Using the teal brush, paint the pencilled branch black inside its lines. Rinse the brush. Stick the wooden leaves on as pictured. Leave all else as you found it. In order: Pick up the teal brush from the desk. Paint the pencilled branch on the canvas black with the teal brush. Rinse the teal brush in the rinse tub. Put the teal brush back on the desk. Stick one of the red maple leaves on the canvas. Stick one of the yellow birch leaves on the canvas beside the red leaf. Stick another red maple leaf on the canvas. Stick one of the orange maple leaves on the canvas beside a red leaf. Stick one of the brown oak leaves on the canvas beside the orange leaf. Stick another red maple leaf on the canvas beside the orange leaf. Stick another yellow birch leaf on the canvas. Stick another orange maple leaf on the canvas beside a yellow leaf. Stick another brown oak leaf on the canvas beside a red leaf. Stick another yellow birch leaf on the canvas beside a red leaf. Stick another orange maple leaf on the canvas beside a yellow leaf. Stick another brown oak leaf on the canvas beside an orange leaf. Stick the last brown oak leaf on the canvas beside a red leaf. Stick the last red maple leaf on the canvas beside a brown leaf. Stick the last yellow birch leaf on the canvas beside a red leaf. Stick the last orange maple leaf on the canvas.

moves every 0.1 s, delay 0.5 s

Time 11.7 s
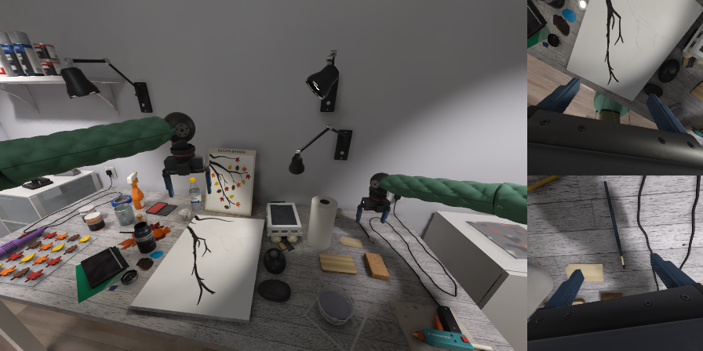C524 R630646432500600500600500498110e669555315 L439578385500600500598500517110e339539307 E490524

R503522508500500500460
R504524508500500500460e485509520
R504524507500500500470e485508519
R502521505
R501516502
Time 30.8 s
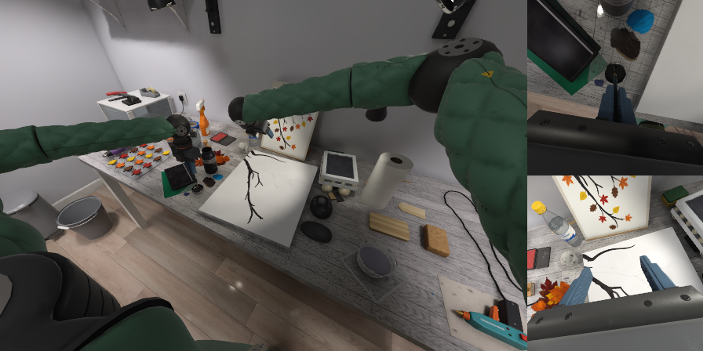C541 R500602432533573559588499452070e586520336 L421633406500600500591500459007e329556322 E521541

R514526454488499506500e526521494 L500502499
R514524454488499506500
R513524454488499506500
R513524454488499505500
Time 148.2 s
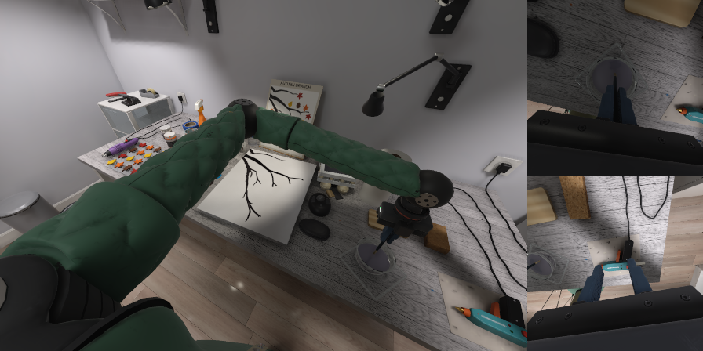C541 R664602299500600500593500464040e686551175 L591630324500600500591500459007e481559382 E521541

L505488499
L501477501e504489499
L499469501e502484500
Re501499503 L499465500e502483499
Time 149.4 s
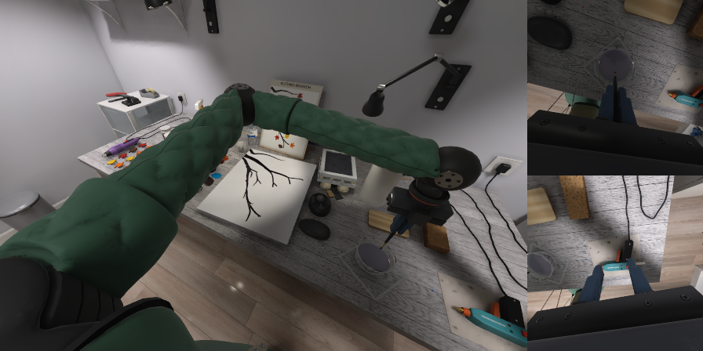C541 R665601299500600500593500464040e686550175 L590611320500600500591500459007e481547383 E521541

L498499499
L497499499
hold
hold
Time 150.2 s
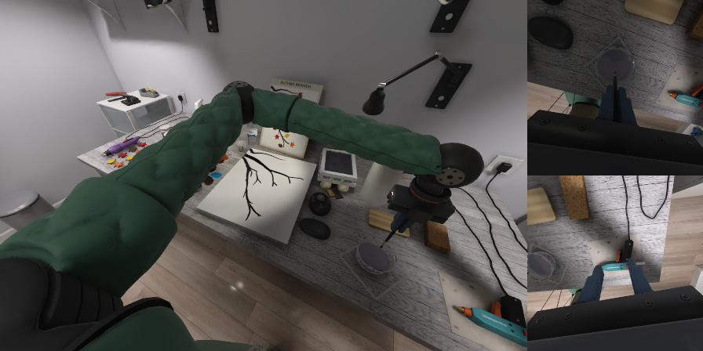C541 R665601299500600500593500464040e686551175 L589611320500600500591500459007e480547383 E521541

R482486503505486502500 L504480496496499491500
R479495504506483503500 L505487495496499489500
R480501504506483503500 L506494496495500488500
R480505503506483503500 L507499496495500488500
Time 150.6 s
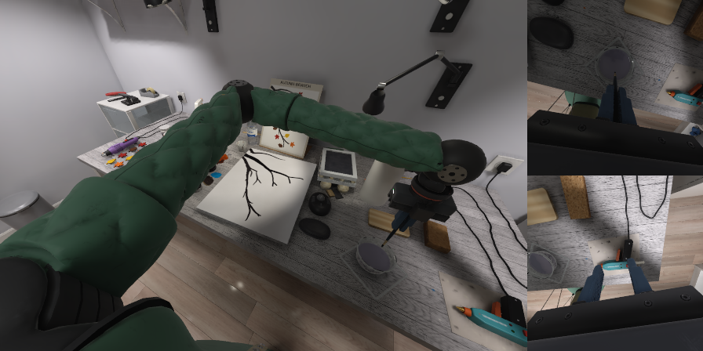C541 R664599299500600500593500464040e685551175 L589609320500600500591500459007e480546383 E521541

R479505503506483503500 L506502495495499488500
R479504503506483503500 L505502495495499488500
R479504503506482502500 L505503495495499487500
R478505503506482502500 L505505496495499487500
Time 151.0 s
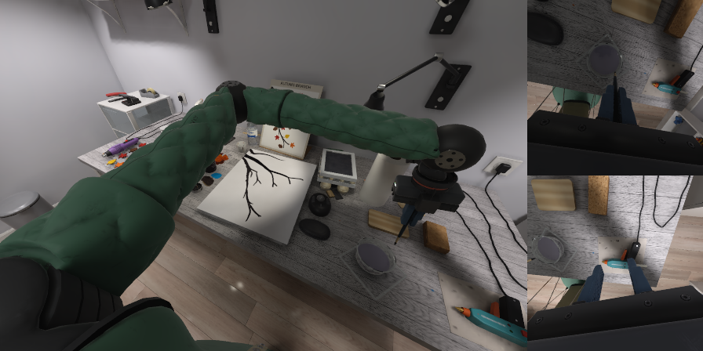C541 R658594301496600507599505485040e686551174 L592601319514599494590485460007e475547384 E521541

R479505503506483503500 L505506496495500488500
R479505503506483503500 L506506496495500488500
R479505503507483503500 L506506495495499488500
R479504503507483503500 L506506495495499488500
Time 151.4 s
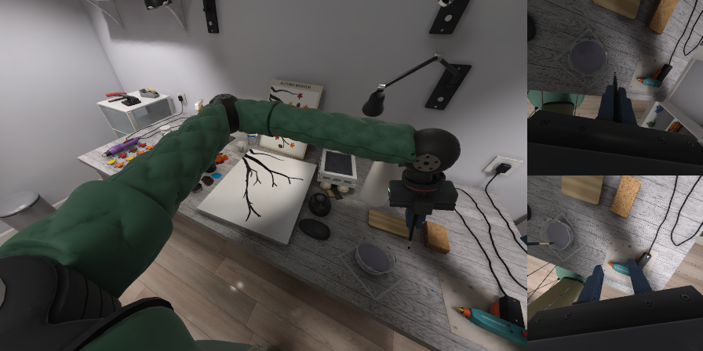C541 R649597302489598514599510512040e685552173 L595602317532594487586466463007e469556386 E521541

R479503502506483503500 L505506496496499488500e488528497
R478504502506483503500 L504507496495499488500e487529496
R478505502506482503500 L505507496495500488500
R480505502506483502500 L505506496495500488500
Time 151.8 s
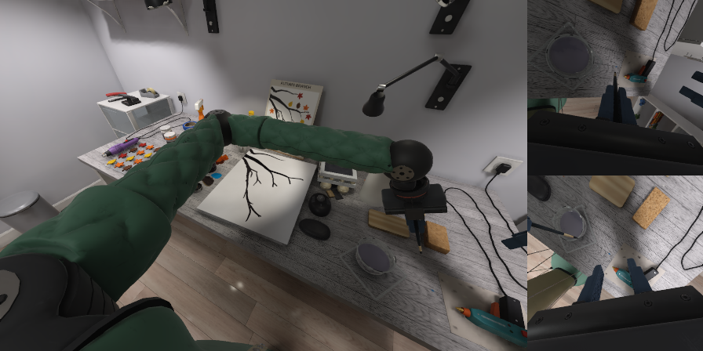C541 R640600304481596519592511539040e685552172 L598605315548585480578448467007e462568386 E521541

R480504503506483503500 L505506496495499488500
R479504502506483503500 L505506496495499488500
R479504502506483503500 L505505496496499488500
R479504502506483502500 L503505497496499489500
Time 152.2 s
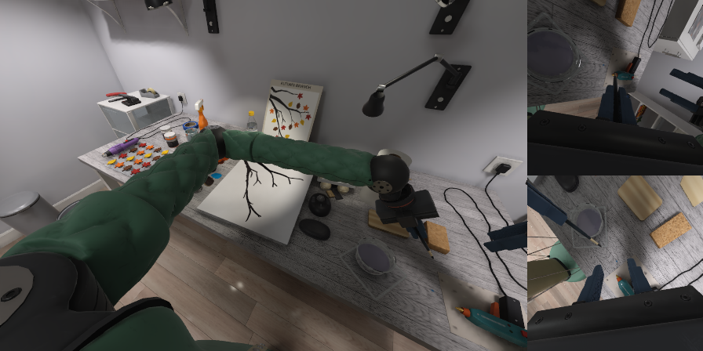C541 R631603306471593522578510562040e686552173 L601609314563573475568432472007e456580385 E521541

R480504501506484502500e503495515 L502504497497500492500e495517494
R483503501505486502500 L501502498498500495500e497511496
R488501500503490502500
R493500499
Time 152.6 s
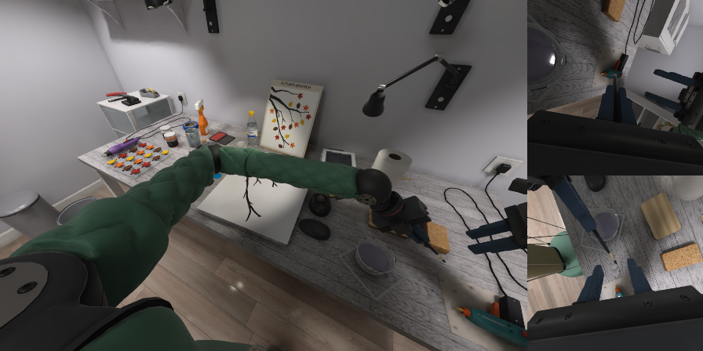C541 R623605307461590521558506581040e686552176 L604612312575559470555419478007e450595382 E521541

hold
hold
hold
R495505501
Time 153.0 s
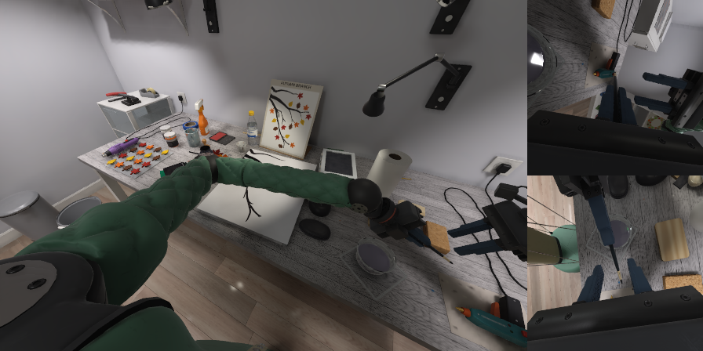C541 R616607308454587518538501592040e687551180 L605614311581550468547413482007e447604379 E521541

R492511503
R490514503
R490515503501499500500
R491514502
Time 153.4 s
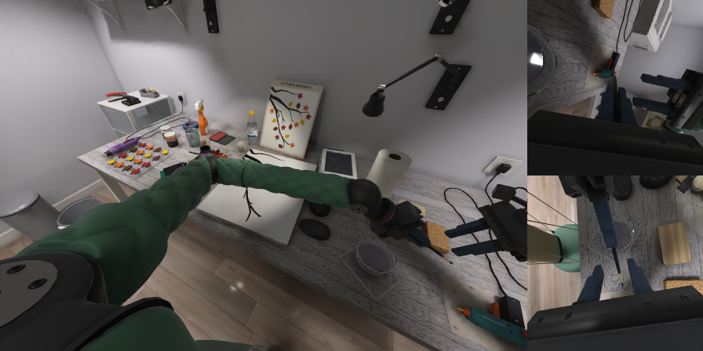C541 R615608308453586518537501593040e688551181 L605614311581550468547413482007e447604379 E521541

R492511502
R494506501
hold
R499498499
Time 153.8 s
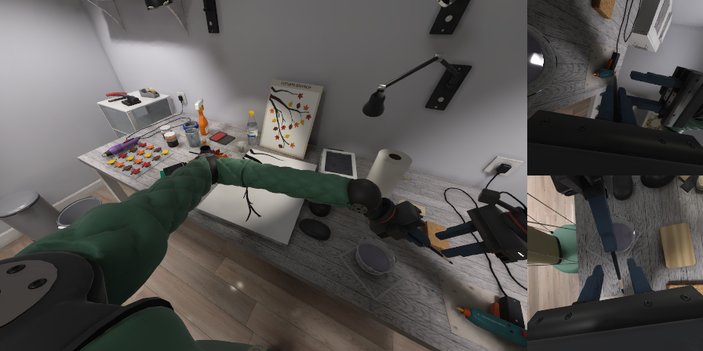C541 R612613309453586518536501593040e688551184 L605614311581550468547413482007e447604379 E521541

R499498499500501499460
R499498499
R499498499500500500500
hold
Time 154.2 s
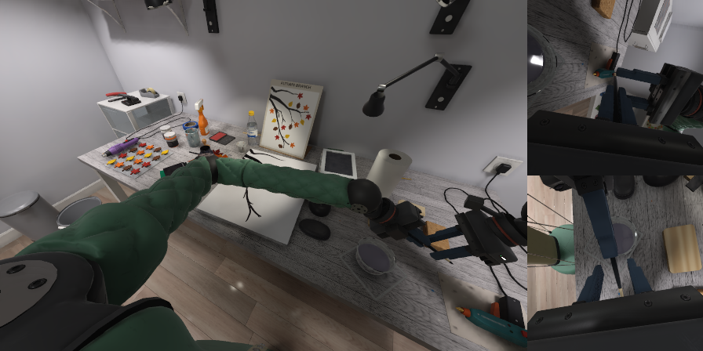C541 R609618310453586518536500593040e689551187 L605614311581550468547413482007e447604379 E521541

hold
hold
L499498500500500500533
hold
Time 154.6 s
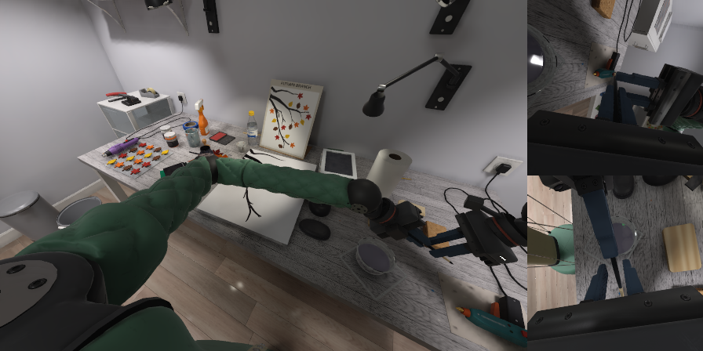C541 R609617310453587518536500593015e689551187 L605614311581550468547413482007e447604379 E521541

hold
L498499499
hold
hold
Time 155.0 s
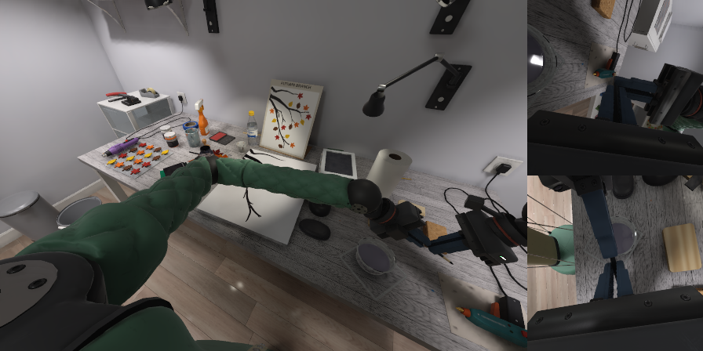C541 R609618310453586518537500593007e689551187 L605614311581550469547413482007e447604379 E521541

L497497500
L489492503
R500499500 L479486507
R505503498 L466479511
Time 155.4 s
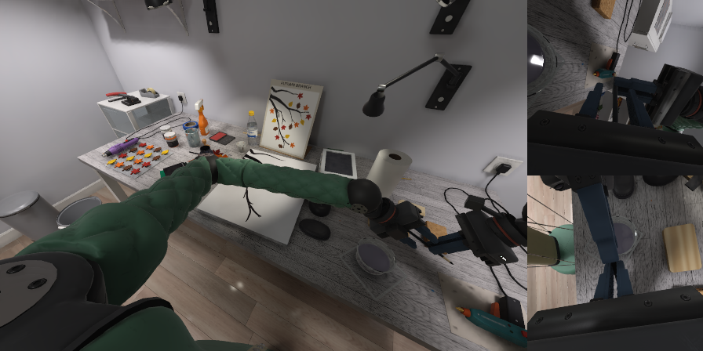C541 R609618310453586518536500593007e689551187 L605614311581550469547413482040e447604379 E521541

R512507496 L458475516501500501540e459473508
R518508499499503499500 L454477520502500505540e457463509
R521508506498507499500 L453481522503500509540e459460507
R525508518496511498500 L452485526504500512540e462458504
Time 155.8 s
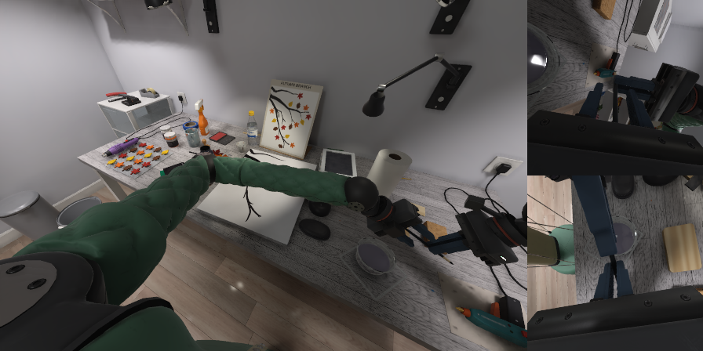C541 R609618310453586518536500593007e689551187 L602612313581550469547413482040e444604379 E521541

R528508527494515497500 L452488529506501515523e463458503
R529507531494517496500 L452490530506501516500e468460500
R530507532494518496500 L451490530506500516500e467462498
R530507532494518497500e503491532 L450489530506500516500e470465495
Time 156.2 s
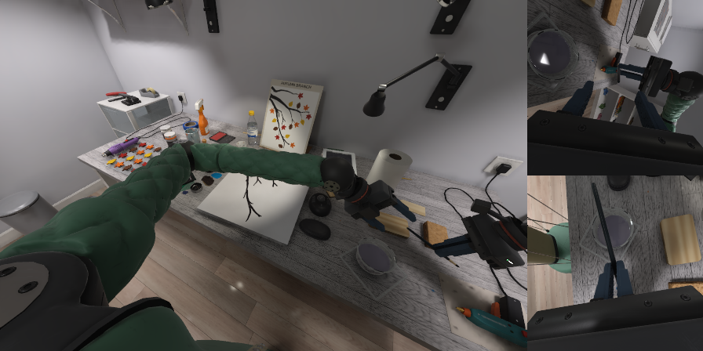C541 R616621310454587519539501592007e689552184 L584603321578554470551416480080e428592382 E521541

R528506531495517497500e502490534 L451489529506500516500e472470494
R529505532495518496500 L451489529506500517500e474472494
R530507531494518496500e501494537 L451489530506501517500e477475493
R530506531494518497500e500491538 L450488531506500517500e477475492
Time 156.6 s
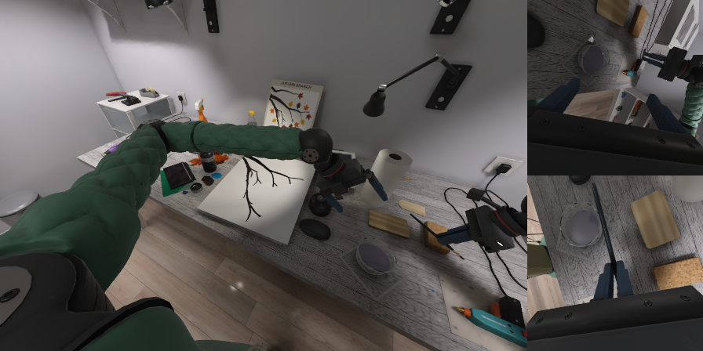C541 R629625321462590521559506580007e690551191 L564598333564572475567431474110e410574383 E521541

R530506532494518497500e499491540 L449487531506500516500e478476490
R529508530494517496500e497496541 L449490530506500516500e481483491
R530506531494518496500e496495542 L449487531506500517500e483481491
R530506531494518496500e495495543 L450487531506500517500e484482491
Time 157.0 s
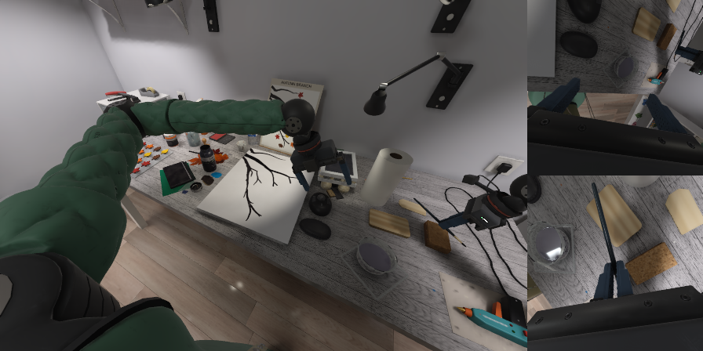C541 R643627335472594521579510561007e691546203 L543593346545587483582451469110e396558380 E521541

R529506530494517496500e494496543 L453487529506500516500e487486492
R529506531494518496500e492497546 L460489524505500513500e489489493
R529506530494518497500e490498547 L472493516504500509500
R529506530494517497500e489501546 L485495508502500505500
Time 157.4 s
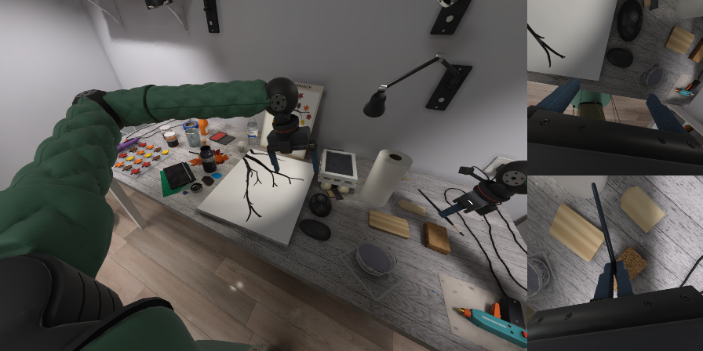C541 R657632349481597518593511536007e691544217 L521589360523597491590475465110e384550375 E521541

R529506529494517496500e487501548 L495497502501500502500
R529507530495517496500
R528509529495517496500
R523520525495515497500
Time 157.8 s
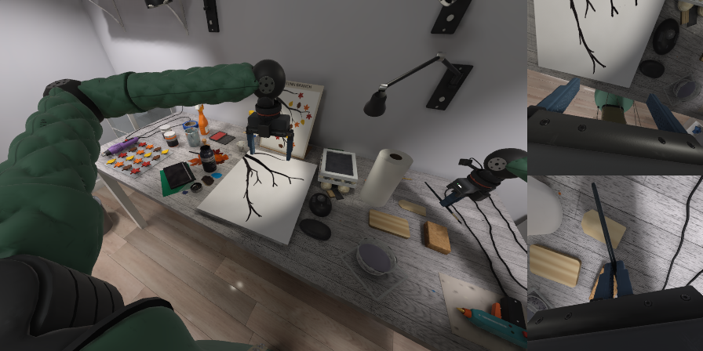C541 R669635361489599513599509512007e688542233 L505585370505600498593495464110e376543370 E521541

R518531519496512497500e482520546
R510534510498506498500e486521533
R503529503500502499500e491521520 L499499499
R500522498e494518513
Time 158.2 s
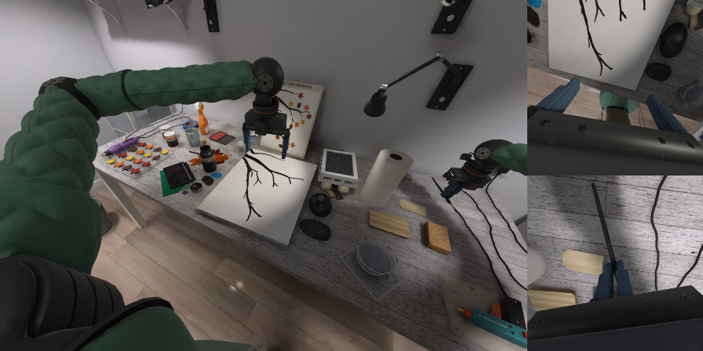C541 R684640377497600505598504482007e684542251 L501584372500600500593500464110e375541369 E521541

R498513498e494513513
R498505499
hold
hold
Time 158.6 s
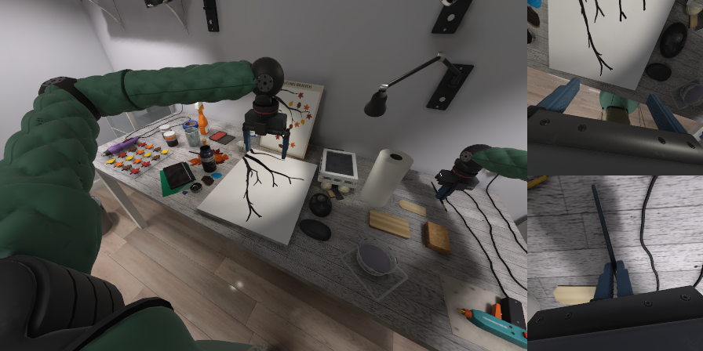C541 R691653383500600500595500467007e678548265 L501584372500600500593500464110e375541368 E521541

hold
hold
hold
hold
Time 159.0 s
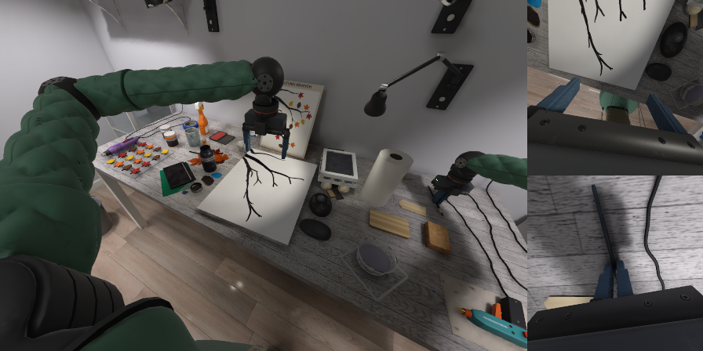C541 R691658384500600500594500467007e678551267 L501584372500600500593500464110e375541369 E521541

L500499499
hold
hold
hold
